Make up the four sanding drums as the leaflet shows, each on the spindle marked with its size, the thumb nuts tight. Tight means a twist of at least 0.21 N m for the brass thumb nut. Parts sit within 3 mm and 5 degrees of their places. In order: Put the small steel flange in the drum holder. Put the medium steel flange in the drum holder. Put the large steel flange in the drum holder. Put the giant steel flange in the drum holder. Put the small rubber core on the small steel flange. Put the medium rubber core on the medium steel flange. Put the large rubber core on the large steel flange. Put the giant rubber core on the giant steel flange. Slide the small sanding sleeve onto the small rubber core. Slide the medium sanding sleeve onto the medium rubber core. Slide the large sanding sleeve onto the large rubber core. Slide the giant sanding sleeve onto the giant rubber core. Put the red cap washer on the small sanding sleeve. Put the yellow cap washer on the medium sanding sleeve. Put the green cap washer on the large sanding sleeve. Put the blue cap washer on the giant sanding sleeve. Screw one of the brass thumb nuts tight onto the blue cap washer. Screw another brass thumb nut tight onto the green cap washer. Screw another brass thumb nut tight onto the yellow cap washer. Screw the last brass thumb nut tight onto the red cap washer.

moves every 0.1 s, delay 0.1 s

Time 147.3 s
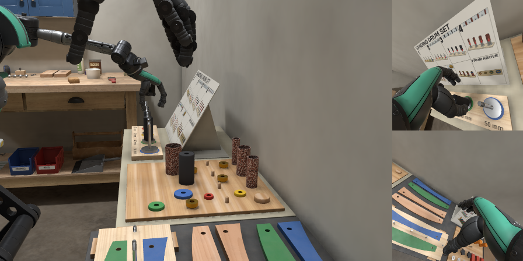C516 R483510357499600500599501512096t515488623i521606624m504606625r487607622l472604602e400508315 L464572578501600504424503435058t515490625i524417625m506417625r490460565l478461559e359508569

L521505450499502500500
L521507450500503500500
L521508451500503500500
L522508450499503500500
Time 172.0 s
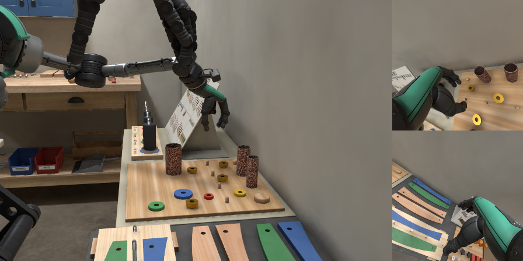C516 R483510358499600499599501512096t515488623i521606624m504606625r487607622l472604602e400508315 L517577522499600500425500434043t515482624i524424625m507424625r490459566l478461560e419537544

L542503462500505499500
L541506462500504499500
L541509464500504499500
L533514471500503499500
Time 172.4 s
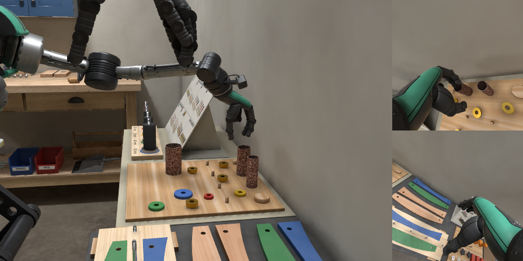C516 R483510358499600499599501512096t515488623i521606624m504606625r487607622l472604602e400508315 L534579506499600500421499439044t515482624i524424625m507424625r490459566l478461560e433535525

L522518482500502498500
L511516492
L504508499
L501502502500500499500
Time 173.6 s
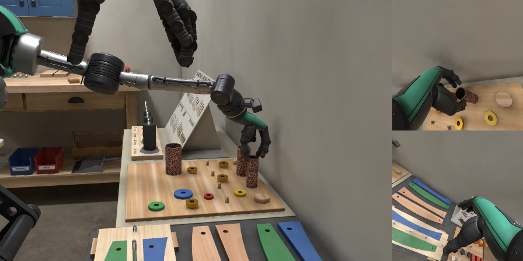C516 R483510358499600500599501512096t515488623i521606624m504606625r487607622l472604602e400508315 L541593499500600500419500441038t515478624i524426625m506425625r490460566l479461559e439535507

L500506500t500496500i500504500m500504500
L500504501t500497500i500504500m500504500r500500501l500500501
L500502500i500504500m500504500
L500502500t499500500i500504500m500504500
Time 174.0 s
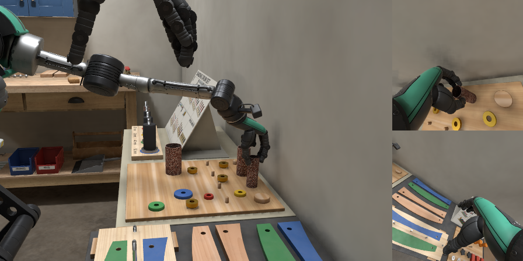C516 R483510357499600500599501512096t515488623i521606624m504606625r487607622l472604602e400508315 L541595499500600500419500441028t515474624i524431625m506430625r490460566l479461560e439536506

Lt500501500i500504500m500499500
Lt500496499i499500500m500501500
Lt501490498i499501499m500502499r500500498l500500498
Lt501487497i499502499m500505499r500500497l501500497
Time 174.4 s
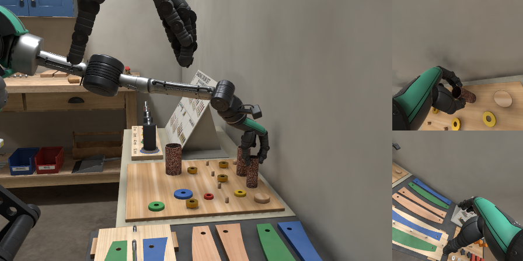C516 R483510357499600500599501512096t515488623i521606624m504606625r487607622l472604602e400508315 L541596499500600500419500441028t515475624i524433625m506431625r490460566l479461560e439536505

Lt501491498i500503499m500504499
L500499500i500504499r500500497l501499497
L500497500r500500497
L500495500l500500498
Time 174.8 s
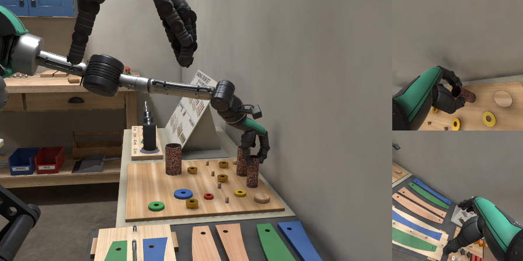C516 R483510357499600500599501512096t515488623i521606624m504606625r487607622l472604602e400508315 L541596499500600500419500441026t515472624i524432625m507431625r490460563l479461557e439536505

L499492500r500500497l500500498
L499488500
L499486500m500505498r500499497l500499498
L495485505e498496517
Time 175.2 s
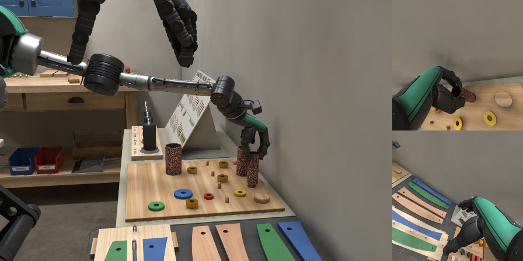C516 R483510358499600500599501512096t515488623i521606624m504606625r487607622l472604602e400508315 L541592499500600500419500441026t515472624i524432625m507431625r490460559l479460554e439535507

L487485513
L476485525r499499498l500499498
L466486533t500491498
L460486539t500489497i499505499m499506498
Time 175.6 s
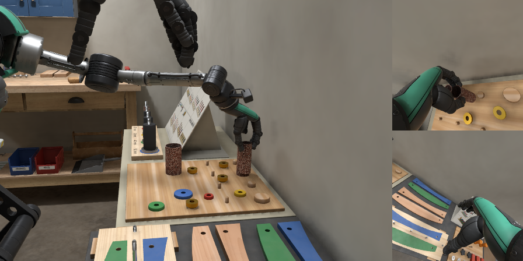C516 R483511357499600500599501512096t515488623i521606624m504606625r487607622l472604602e400508315 L535585505501600500419501441025t516472624i524432625m507431625r490459557l478459552e435536519

L458486541r500498499
L458487542499500502500
L458487542
L459487543e461492542
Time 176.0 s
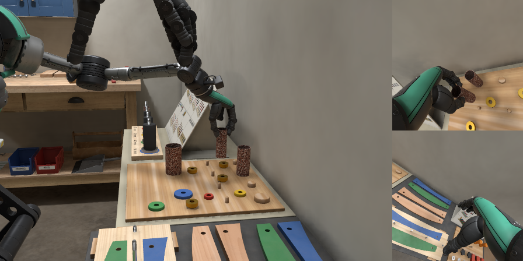C516 R483510358499600500599501512096t515488623i521606624m504606625r487607622l472604602e400508315 L518579522501600500419501441025t515472624i523432625m506431625r490457556l478458551e422539541

L460487544e459488539
L462487545
L463487546
L464487547
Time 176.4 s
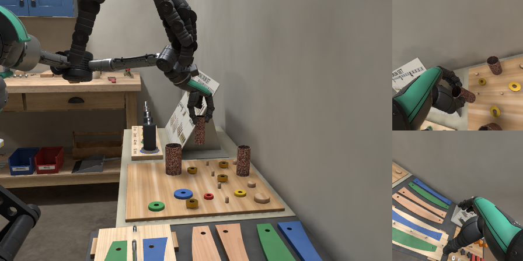C516 R483510358499600500599501512096t515488623i521606624m504606625r487607622l472604602e400508315 L503574540501600500419501441025t515472624i523432625m506431625r490457556l478458551e405535556

L465486547
L466486548
L467486549499501501500
L469487549
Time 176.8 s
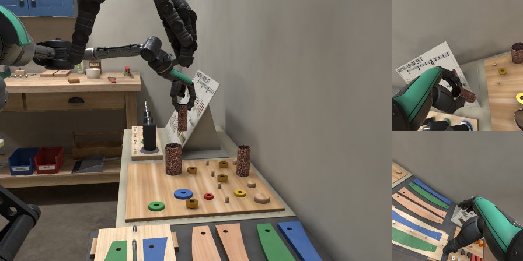C516 R483510358499600500599501512096t515488623i521606624m504606625r487607622l472604602e400508315 L489568559501600500419501441025t515472624i523432625m506431625r490457556l478458551e388527566

L470487549
L470487550
L470486551
L471486551
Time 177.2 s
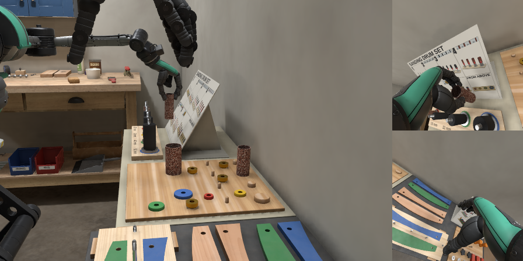C516 R483510358499600500599501512096t515488623i521606624m504606625r487607622l472604602e400508315 L476563580500600500419500442025t515472624i523432625m506431625r490457556l478458551e372517569

L471486550
L471487550
L471488550
L471491550
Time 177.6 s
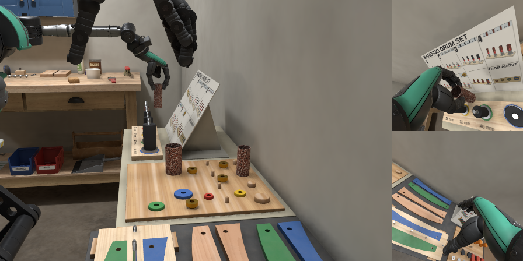C516 R483510358499600500599501512096t515488623i521606624m504606625r487607622l472604602e400508315 L466558598500600500419500442025t515472624i523432625m506431625r490457556l478458551e362508569

L471494549e491498499
L476502541e494500499
L484511528
L491514514500500501500
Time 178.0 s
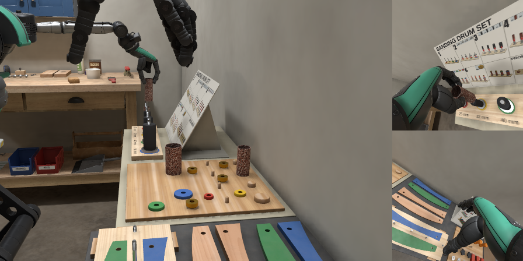C516 R483510358499600500599501512096t515488623i521606624m504606625r487607622l472604602e400508315 L454556619501600500419501442025t515472624i523432625m506431625r490457556l478458551e357506568

hold
L500501500
hold
L500500500
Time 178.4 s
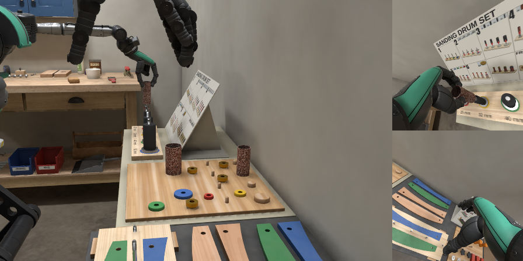C516 R483510357499600500599501512096t515488623i521606624m504606625r487607622l472604602e400508315 L453559621500600500419500442025t515472624i523432625m506431625r490457556l478458551e357506568

L500501500
L500503499
L500505498500500499500
L499506499501500499500
L499505499
